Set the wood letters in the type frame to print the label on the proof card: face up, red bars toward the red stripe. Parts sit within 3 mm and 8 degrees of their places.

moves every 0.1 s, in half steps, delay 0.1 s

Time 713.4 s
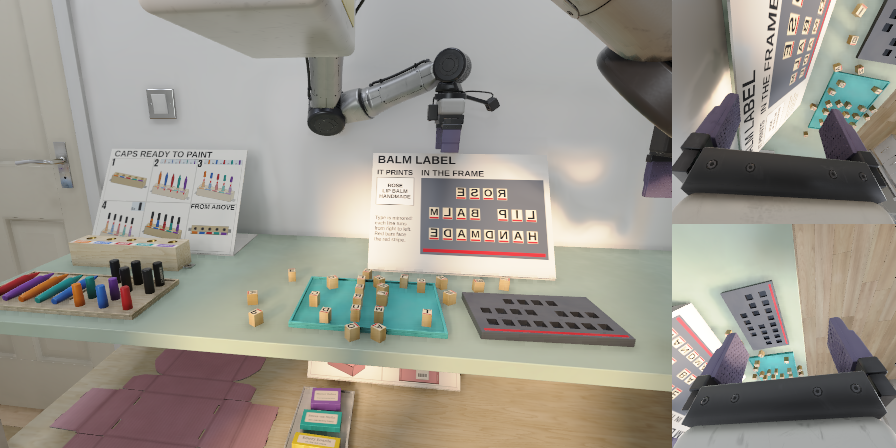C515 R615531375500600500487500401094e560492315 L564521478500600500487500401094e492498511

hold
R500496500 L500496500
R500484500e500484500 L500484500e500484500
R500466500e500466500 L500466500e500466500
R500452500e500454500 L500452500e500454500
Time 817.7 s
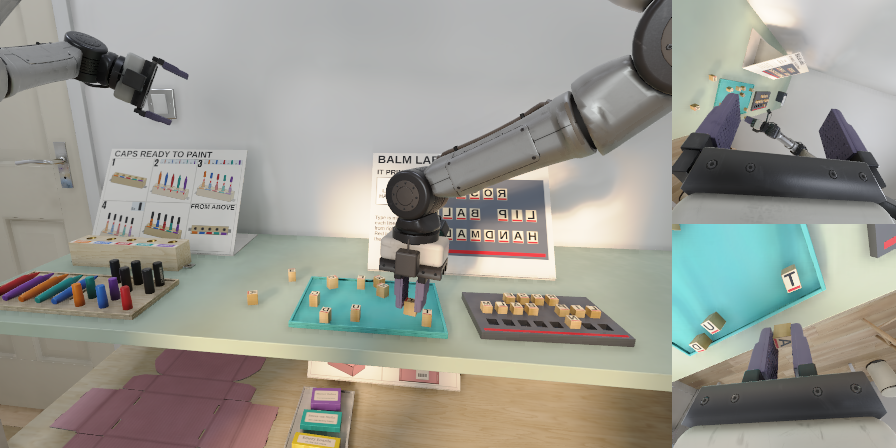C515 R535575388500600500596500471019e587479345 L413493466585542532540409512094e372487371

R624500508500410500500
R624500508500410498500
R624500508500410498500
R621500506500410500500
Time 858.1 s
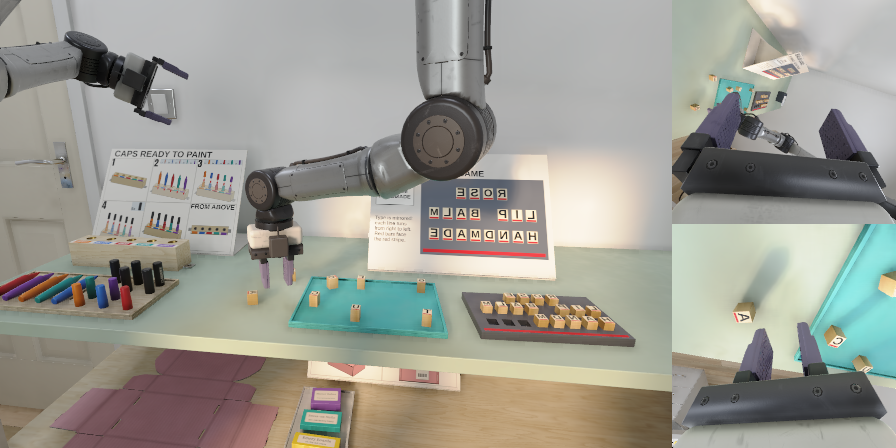C515 R465579419500600500596500527032e528508377 L413493466585542532540409512094e372487371

R459510508500512502500
R484506504
hold
hold
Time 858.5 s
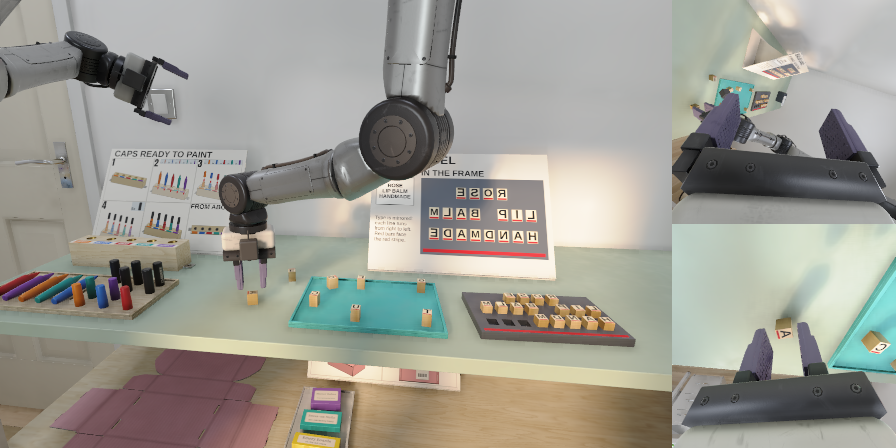C515 R457581420500600500598500520032e522508377 L413493466585542532540409512094e372487371

R500500500
R500504500
R500518500
R500530500500500500477
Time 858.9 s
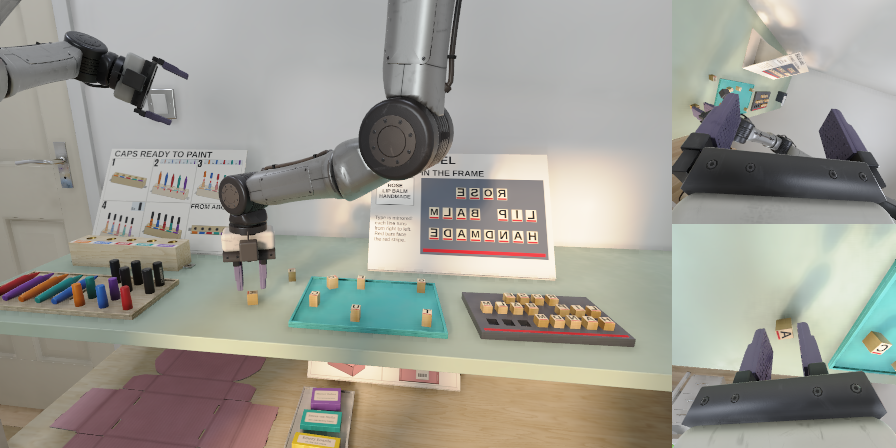C515 R457583420500600500598500520032e522508378 L413493466585542532540409512094e372487371

R500528500
R500516500
R500508500
hold
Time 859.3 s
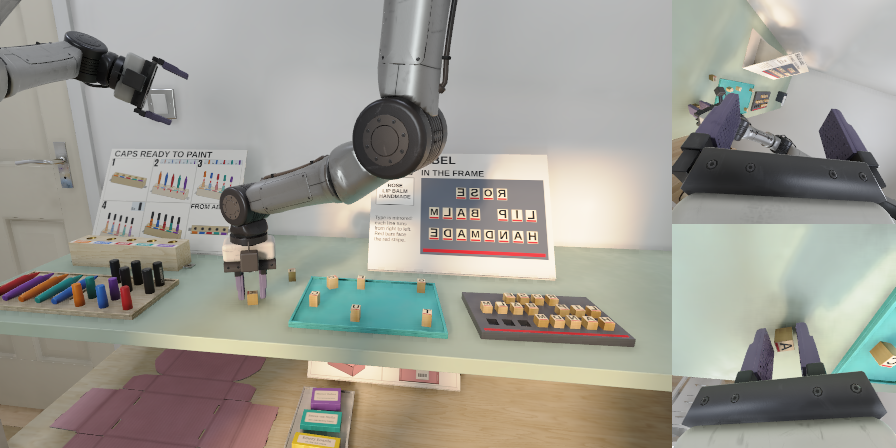C515 R457587420500600500598500520020e520508378 L413493466585542532540409512094e372487371

hold
R500500500500500500490
R500500500500500500491
R500500500500500500491
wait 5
R500476500
R502454500
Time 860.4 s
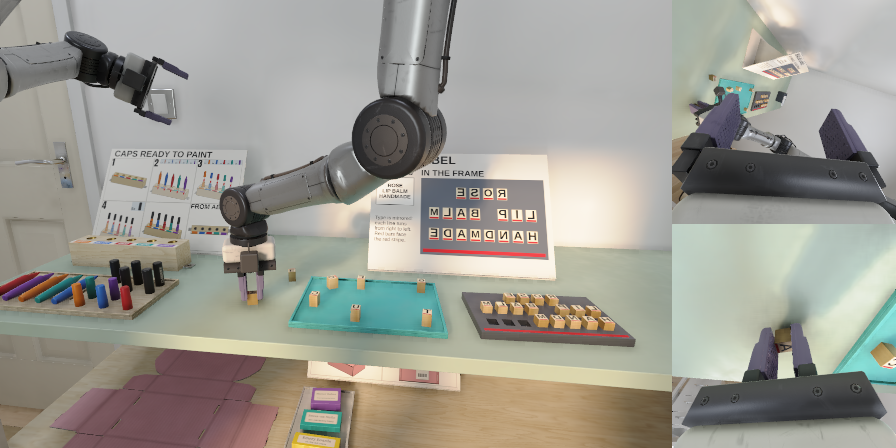C515 R457587420500600500598500520019e520508378 L413493466585542532540409512094e372487371

R514448497500496500500
R529456493500490498500
R559470487500482498500e569496495
R586486482500474500500
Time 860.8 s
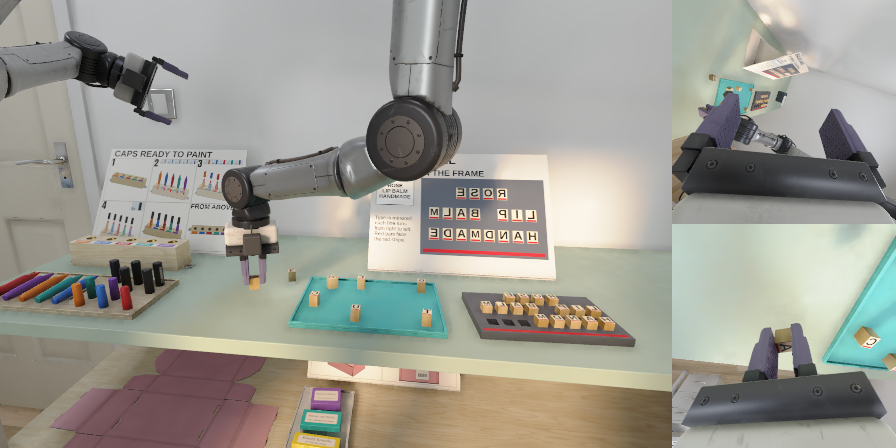C515 R461576419500600500597500525019e529508376 L413493466585542531540409512094e372487371

R612496478498468500500
R624500475498464500500
R630500475500462500500
R629502473500460500500e619458488
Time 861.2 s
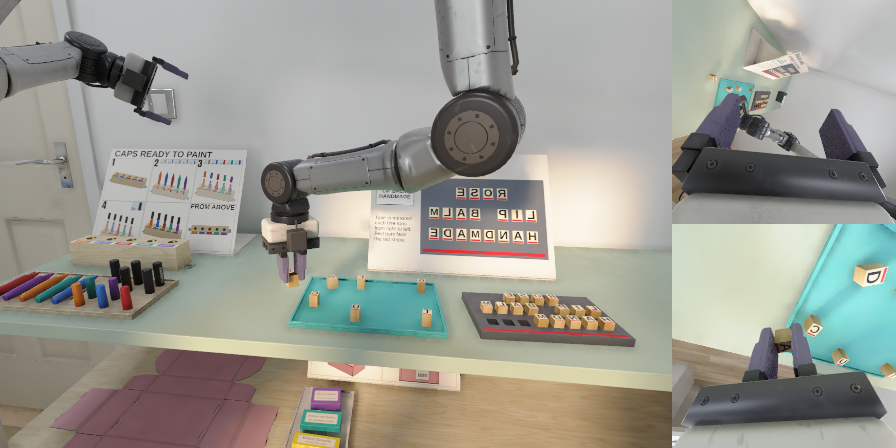C515 R484575414500600500588500547019e553504372 L413493466585542531540409512094e372487371

R627502474500460500500e615450489
R629500473500462500500e608444487
R629500473500462500500e599438483
R629500471500460498500e591434483
